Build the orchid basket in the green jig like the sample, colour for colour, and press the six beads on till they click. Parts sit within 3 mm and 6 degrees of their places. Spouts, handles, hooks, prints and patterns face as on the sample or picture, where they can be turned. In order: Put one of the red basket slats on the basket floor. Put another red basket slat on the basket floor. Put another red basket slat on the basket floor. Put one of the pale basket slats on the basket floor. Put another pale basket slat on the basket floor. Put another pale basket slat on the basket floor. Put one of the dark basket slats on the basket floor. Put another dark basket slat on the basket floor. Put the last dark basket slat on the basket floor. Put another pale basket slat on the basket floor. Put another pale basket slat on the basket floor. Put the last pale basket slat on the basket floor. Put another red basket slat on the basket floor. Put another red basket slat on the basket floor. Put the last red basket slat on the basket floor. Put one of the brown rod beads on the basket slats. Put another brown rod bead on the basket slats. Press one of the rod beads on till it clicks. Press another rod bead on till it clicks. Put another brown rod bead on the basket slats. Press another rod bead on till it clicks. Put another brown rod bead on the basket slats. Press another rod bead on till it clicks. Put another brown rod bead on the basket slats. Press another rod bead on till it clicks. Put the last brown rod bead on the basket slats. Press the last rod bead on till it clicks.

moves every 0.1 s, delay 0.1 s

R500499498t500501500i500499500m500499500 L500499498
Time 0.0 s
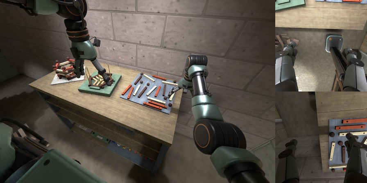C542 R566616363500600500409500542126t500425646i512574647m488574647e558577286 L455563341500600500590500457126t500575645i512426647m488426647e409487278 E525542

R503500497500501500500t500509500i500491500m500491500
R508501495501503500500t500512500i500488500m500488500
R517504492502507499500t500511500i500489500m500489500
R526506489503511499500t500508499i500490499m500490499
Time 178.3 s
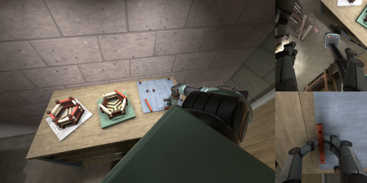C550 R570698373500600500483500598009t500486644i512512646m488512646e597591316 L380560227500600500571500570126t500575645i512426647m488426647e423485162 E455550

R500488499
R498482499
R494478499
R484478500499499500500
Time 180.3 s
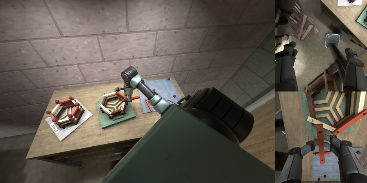C550 R477656363491600502468496595009t500486644i512512646m488512646e532625309 L380560227500600500571500570126t500575645i512426647m488426647e423485162 E455550

R453503479500498496500
R463506481499498496500
R475508485499499496500
R486506490499500497500
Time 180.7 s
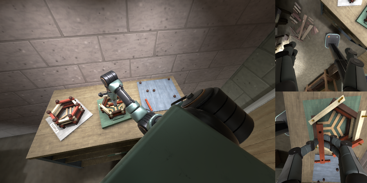C550 R459658355497600501465498594009t500486644i512512646m488512646e515624302 L381560227500600500571500570126t500575645i512426647m488426647e424485162 E455550

R493503495500500498500
hold
hold
R502499500500500501500
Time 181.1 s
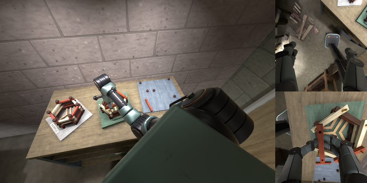C550 R454660352501600500465500594009t500486644i512512646m488512646e509623299 L381560227500600500571500570126t500575645i512426647m488426647e423485162 E455550

hold
hold
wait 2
R502500500
R503500500
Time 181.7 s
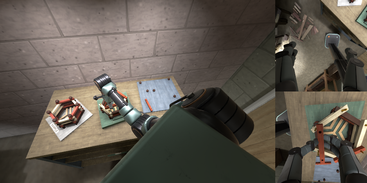C550 R454660353500600500465500594009t500486644i512512646m488512646e509623299 L380560227500600500571500570126t500575645i512426647m488426647e423485162 E455550

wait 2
R501499500
hold
R502499498
R503499495
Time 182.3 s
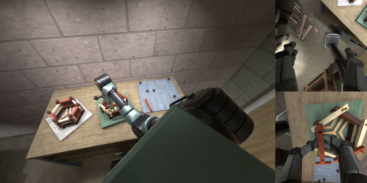C550 R455660353500600500465500594009t500486644i512512646m488512646e510623299 L380560227500600500571500570126t500575645i512426647m488426647e423485162 E455550

R504500493
R505500492
R504501494
R502503496
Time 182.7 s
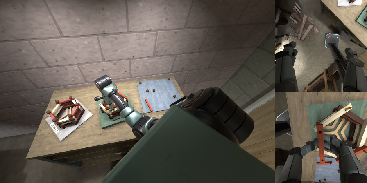C550 R456660350500600500465500594009t500486644i512512646m488512646e511624296 L381560227500600500571500570126t500575645i512426647m488426647e423485162 E455550

R501503498
R501503499
R501503500
R502504500t500524488m500481491
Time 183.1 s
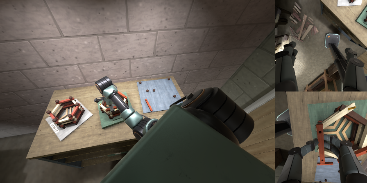C550 R456662349500600500465500594009t500486644i512512646m488512646e511625295 L380560227500600500571500570126t500575645i512426647m488426647e423485162 E455550

R502503500
hold
hold
hold
R501502500
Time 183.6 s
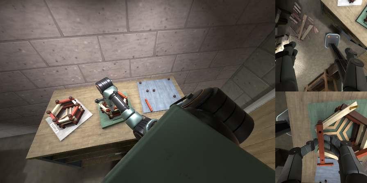C550 R456663349500600500465500594009t500486644i512512646m488512646e511625295 L380560227500600500571500570126t500575645i512426647m488426647e423485162 E455550

R501506500
R501509499
R501510500t500518492i500485494m500485494
R501508500t500506498i500495498m500495498
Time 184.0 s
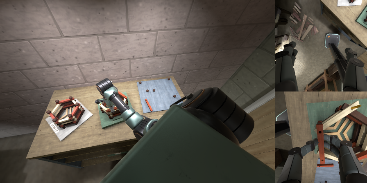C550 R456666349500600500465500594009t500486644i512512646m488512646e512625295 L380560227500600500571500570126t500575645i512426647m488426647e423485162 E455550

R502504500t500499500i500501500m500501500
R502502500t500498500i500502500m500502500
Rt500497500i500503500m500503500
R501499499
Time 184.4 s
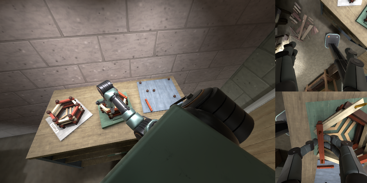C550 R456668349500600500465500594013t500483645i512514647m488514646e512625295 L380560227500600500571500570126t500575645i512426647m488426647e423485162 E455550

Rm500502500
Ri500503500m500503500
Rt500499500i500503500
R501497500
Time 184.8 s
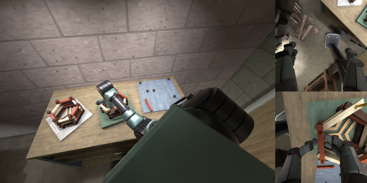C550 R456668349500600500465500594019t500481645i512517647m488518646e512625294 L380560227500600500571500570126t500575645i512426647m488426647e423485162 E455550

R501492500
R502485500
R503478500500499500500
R505477503502496501500
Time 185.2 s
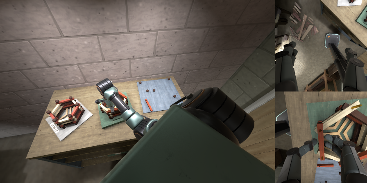C550 R456664349500600500465500594020t500481645i512518647m488518646e512625295 L380560227500600500571500570126t500575645i512426647m488426647e423485162 E455550

R509483507503491502500
R516491511505485503500
R523497516508478504500
R530498518508474504500
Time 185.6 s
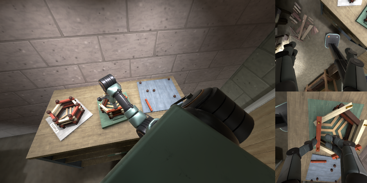C550 R462658354494600508445490583021t500481645i512518647m488518646e519627297 L381560227500600500571500570126t500575645i512426647m488426647e424485162 E455550

R536495518507473502500
R540494517505472500500
R545494517504470498500
R547499517502471496500
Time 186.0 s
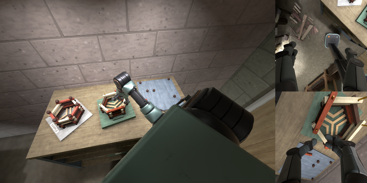C550 R476656361489599513419484556021t500481645i512519647m488518646e535628303 L380560227500600500571500570126t500575645i512426647m488426647e423485162 E455550

R550507517501471495500
R548515517500472495500
R548522518499472495500
R547528518499472495500
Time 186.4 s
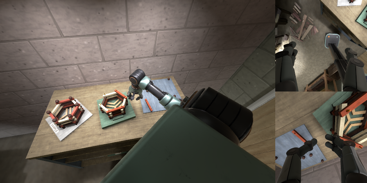C550 R497661369492599509402490515021t500481645i512519647m488518646e561620314 L380560227500600500571500570126t500575645i512426647m488426647e423485162 E455550

R547533518499472495500
R541536516498476495500
R535539513497481495500
R527536510497487496500
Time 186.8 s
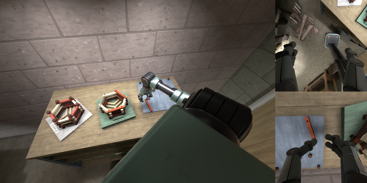C550 R516676377496600504403497477021t500481645i512519647m488518646e574612318 L380560227500600500571500570126t500575645i512426647m488426647e423485162 E455550

R519530507498491497500
R511520504499495498500
R507512501500498499500
R504506500500499500500
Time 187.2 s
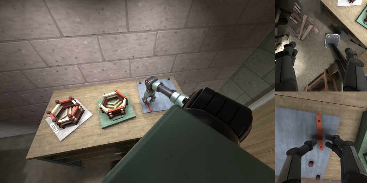C550 R524688380500600500406500465021t500481645i512519647m488518646e571614317 L380560227500600500571500571126t500575645i512426647m488426647e423485162 E455550

hold
hold
hold
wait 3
R499498498
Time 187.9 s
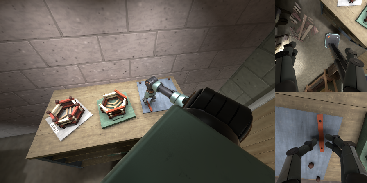C550 R525689380500600500406500465021t500481645i512519647m488518646e571614317 L380560227500600500571500570126t500575645i512426647m488426647e423485162 E455550

hold
R500499499
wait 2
R501502499
R501507499
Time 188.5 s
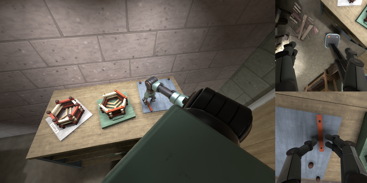C550 R524689380500600500406500465021t500481645i512519647m488518646e570614317 L380560227500600500571500570126t500575645i512426647m488426647e423485162 E455550

R501511499
R501512499
R500512499
R501511499t500503500i500496500m500496500
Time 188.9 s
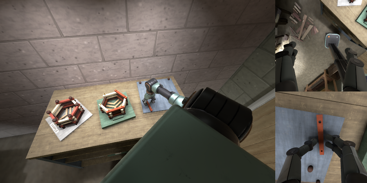C550 R524694380500600500406500465021t500481645i512519647m488518646e568616316 L380560227500600500571500570126t500575645i512426647m488426647e423485162 E455550

R501507499t500504500i500495500
R501504499t500504500i500495500m500496500
Rt500504500i500495500m500496500
Rt500499500i500498500m500495500
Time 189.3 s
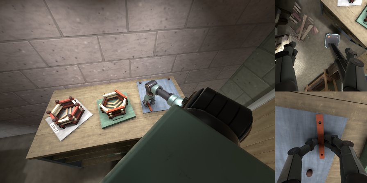C550 R525697380500600500406500465014t500484645i512515647m488515646e566617315 L380560227500600500571500570126t500575645i512426647m488426647e423485162 E455550

Rt500504499i500497499m500497499
Rt500514494i500490496m500491496
R500498499t500524488i500483492m500485493
R500494499t500525486i500480490m500482491
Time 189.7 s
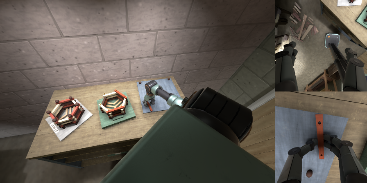C550 R525698380500600500406500465012t500485645i512513647m488513646e566617315 L380560227500600500571500570126t500575645i512426647m488426647e423485162 E455550

R500488499t500524487m500481491
R498479499500501500500i500480491
R494471499500502500500t500523488
R485465498500503500500
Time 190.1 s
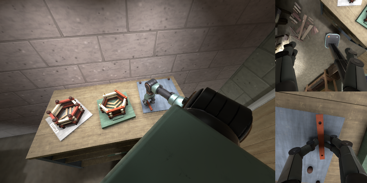C550 R524693380500600500406500465009t500487644i512513646m488513646e569616316 L380560227500600500571500570126t500575645i512426647m488426647e423485162 E455550

R474461497499505500500
R464457497499508501500
R456454497499510501500
R453455496499510500500
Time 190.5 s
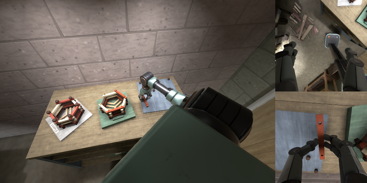C550 R513676379499600500404499473009t500487644i512513646m488513646e566615319 L380560227500600500571500570126t500575645i512426647m488426647e423485162 E455550

R452459495500510500500
R448466495500510501500
R445474495499510500500
R441483494499511500500
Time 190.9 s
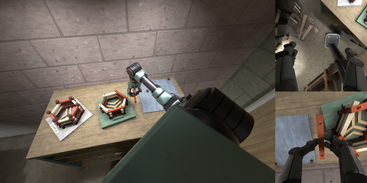C550 R488657377498600499400498490009t500487644i512513646m488513646e538619322 L380560227500600500571500570126t500575645i512426647m488426647e423485162 E455550

R439491494500510500500
R438497494501510500500
R436500494501510499500
R443504494501508499500
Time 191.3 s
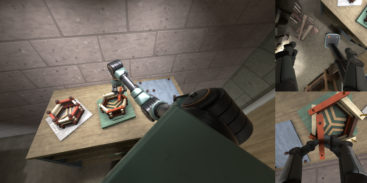C550 R464654375499600499400499504009t500487644i512513646m488513646e517616319 L380560227500600500571500570126t500575645i512426647m488426647e423485162 E455550

R449507495501506500500
R461510496501505500500
R472510497
R484507498501502501500
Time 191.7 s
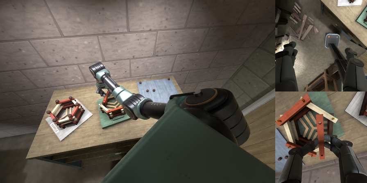C550 R442657373501600499401501515009t500487644i512513646m488513646e498607318 L381560227500600500571500570126t500575645i512426647m488426647e424485162 E455550

R493503499
R498501499
hold
hold
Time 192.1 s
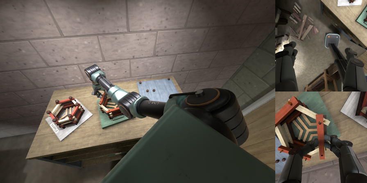C550 R436660373500600500401500517009t500487644i512513646m488513646e494604318 L381560227500600500571500570126t500575645i512426647m488426647e424485161 E455550

hold
hold
R502499500
R503500501
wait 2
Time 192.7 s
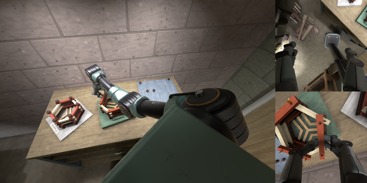C550 R437660373500600500401500516009t500487644i512513646m488513646e495604318 L381560227500600500571500570126t500575645i512426647m488426647e424485162 E455550

hold
R498498499
R495499500
R493500500500499500500
R494500500
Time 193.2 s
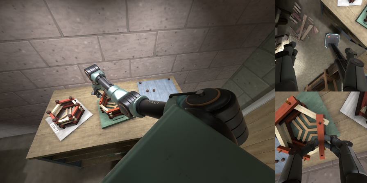C550 R435660373500600500401500516009t500487644i512513646m488513646e493603318 L381560227500600500571500570126t500575645i512426647m488426647e423485162 E455550

R496501500
R499502500
R501503499
R502502500
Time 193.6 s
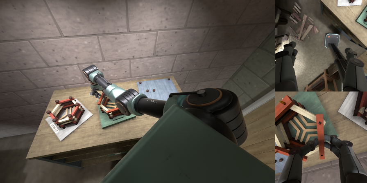C550 R433661373500600500401500516009t500487644i512513646m488513646e492600319 L381560227500600500571500570126t500575645i512426647m488426647e424485161 E455550

R502503500
R502503500
hold
hold
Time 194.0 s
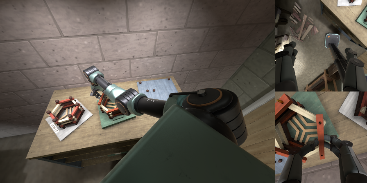C550 R433663373500600500401500516009t500487644i512513646m488513646e491600319 L381560227500600500571500570126t500575645i512426647m488426647e424485161 E455550

hold
R502502499
R502506499
R501509499
R501509500t500517492i500484493m500485493
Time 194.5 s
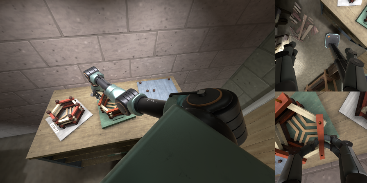C550 R433665373500600500401500516009t500487644i512513646m488513646e491600319 L381560227500600500571500570126t500575645i512426647m488426647e424485162 E455550

R501507500t500506498i500494498m500495498
R502504499t500499500i500501500m500501500
R502501499t500498500i500502500m500502500
Rt500497500i500503500m500503500
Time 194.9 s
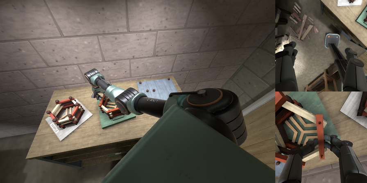C550 R433668373500600500401500516013t500485645i512514647m488514646e491599320 L381560227500600500571500570126t500575645i512426647m488426647e424485161 E455550

Ri500503500m500503500
hold
Ri500503500m500502500
R501497499t500495500i500506500m500506500
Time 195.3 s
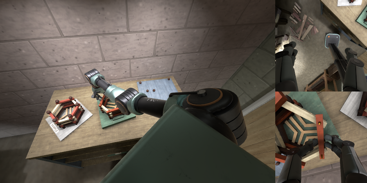C550 R433668373500600500401500516018t500482645i512517647m488517646e491599320 L381560227500600500571500570126t500575645i512426647m488426647e424485162 E455550

R501493499t500493500i500506500m500506500
R502488499i500505500
R504482499m500503500
R507479500
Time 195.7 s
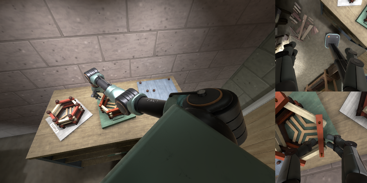C550 R433665373500600500401500516030t500476645i512523647m488523646e492600319 L381560227500600500571500570126t500575645i512426647m488426647e424485161 E455550

R515481502500499500500i500501500
R524486503
R536490505499498500500
R547493507499497500500
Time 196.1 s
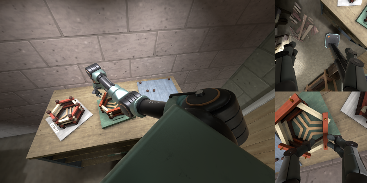C550 R439658374500600500401500515031t500475645i512524647m488524646e496605319 L381560227500600500571500570126t500575645i512426647m488426647e424485162 E455550

R556496508499497500500
R563498509499497500500
R563500510499497500500
R564501510499497500500
